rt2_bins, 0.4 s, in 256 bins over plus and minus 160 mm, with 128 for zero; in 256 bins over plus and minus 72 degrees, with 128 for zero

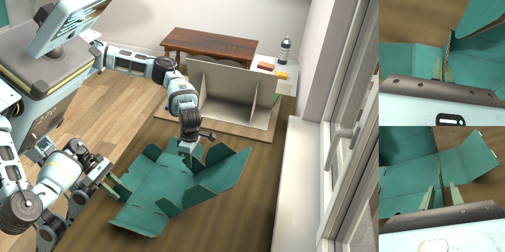R 437 -123 49, 81 1 -59, 1 -100 0, 36. L 604 122 49, 7 0 -100, 0 -100 0, 2. Base. Camera 951 -975 1002, -26 79 -56, 93 35 7

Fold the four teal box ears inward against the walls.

0 128 128 128 128 128 128 255 128 128 128 128 128 128 255 128 128 128
